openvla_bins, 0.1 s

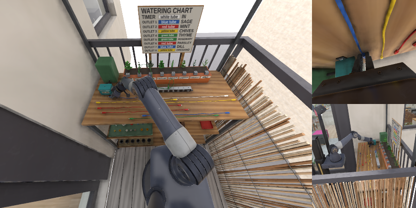R -376 -67 887, -71 41 58, -1 81 -58, 11. Base. Camera 697, 0 -58 -81

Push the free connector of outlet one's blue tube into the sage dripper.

128 125 124 128 130 126 0 128 128 128
